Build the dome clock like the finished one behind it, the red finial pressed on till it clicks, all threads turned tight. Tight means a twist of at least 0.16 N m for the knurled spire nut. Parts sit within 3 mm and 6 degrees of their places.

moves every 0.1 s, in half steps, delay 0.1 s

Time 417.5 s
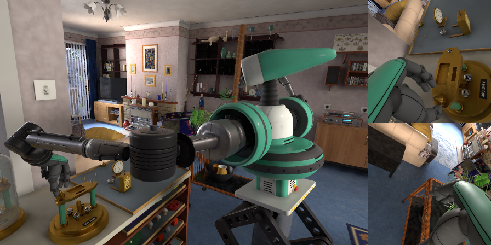C513 R598515567500600500431500573096t515488623i521606624m504606625r487607622l472604602e659537532 L407591389500600501516501401032t515477625i524430626m507430625r490460564l479462558e487542343

L500466500r500500502
L500484500
hold
hold
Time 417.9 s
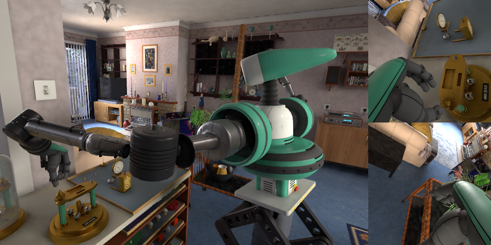C513 R598515567500600500431500573096t515488623i521606624m504606625r487607622l472604602e659537532 L407584389500600501515501401032t515477625i524430626m507430625r490460566l479461559e487541343

hold
B500500495
B500500482
B499500464
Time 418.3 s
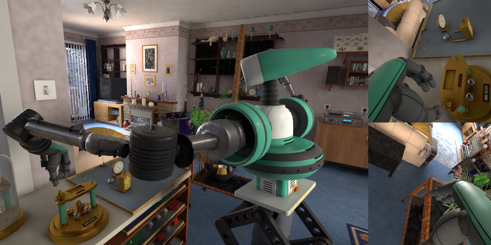C513 R599515566500600500432500573096t515488623i521606624m504606625r487607622l472604602e659537532 L406584391500600501514501401032t515477625i524430626m507430625r490460566l479461559e487541344

B499501449
B499501442
B499501442
B498501450
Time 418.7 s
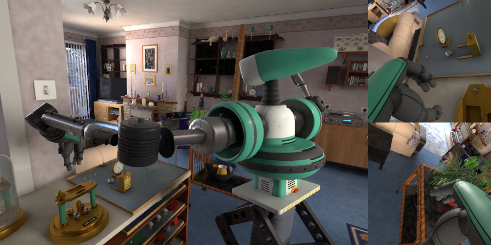C513 R621515562500600500444500583096t515488623i521606624m504606625r487607622l472604602e674537520 L404584419500600501499501400032t515477625i524430626m507430625r490460566l479461559e477541358

B499501464
B500500482
hold
hold
